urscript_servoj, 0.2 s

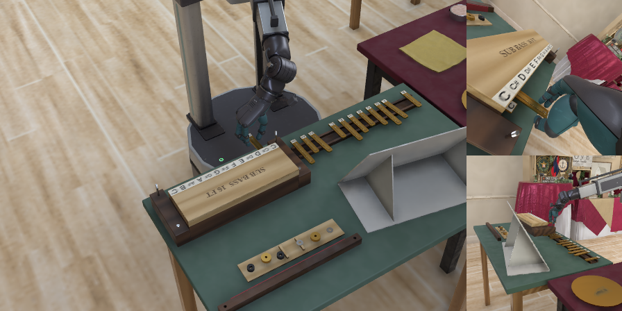R joints 22 72 99 -40 -62 85, 580 -323 73, 3 -2 -100, -1 -100 2, 25, tips 15 27 122, 23 68 123, 7 68 123, -8 30 72, -18 31 66. Torso joints 696. Base. Camera 1743 -938 1334, -64 30 -71, 48 87 -7
servoj([0.3852, 1.2621, 0.099, -0.7016, -1.0788, 1.4878])
rq_move(185)
set_thumb([0.015, 0.027, 0.122])
set_index([0.023, 0.068, 0.123])
set_middle([0.007, 0.068, 0.123])
set_ring([-0.008, 0.030, 0.072])
set_little([-0.018, 0.031, 0.066])
set_torso([0.696])
set_base([0.000, 0.000, 0.0000])

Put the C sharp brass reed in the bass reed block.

servoj([0.4104, 1.2493, 0.075, -0.7013, -1.0618, 1.4801])
set_thumb([0.015, 0.028, 0.122])
set_ring([-0.009, 0.031, 0.075])
set_little([-0.018, 0.031, 0.067])
set_base([0.000, 0.000, -0.0001])
